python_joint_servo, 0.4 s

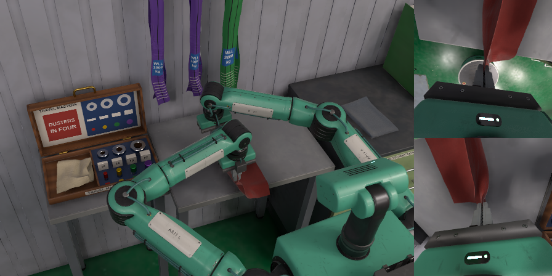R joints 104 -4 -97 52 -79 97 -122, 691 72 109, 3 -11 -99, 4 99 -11, 2. L joints 103 35 -85 114 102 -90 77, 500 85 117, 5 -11 -99, -5 -99 10, 2. Torso joints 461. Base. Camera -374 606 1282, 65 -30 -70, -40 -92 3
right.servo_j([1.821, -0.076, -1.697, 0.903, -1.376, 1.687, -2.138])
right.gripper.move(0.002)
left.servo_j([1.790, 0.612, -1.485, 1.984, 1.784, -1.575, 1.341])
left.gripper.move(0.002)
torso.move(0.461)
base.move(0.000, 0.000, 0.000)

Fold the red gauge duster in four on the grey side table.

right.servo_j([1.821, -0.072, -1.697, 0.908, -1.377, 1.687, -2.138])
right.gripper.move(0.000)
left.servo_j([1.790, 0.609, -1.485, 1.983, 1.784, -1.574, 1.344])
left.gripper.move(0.000)
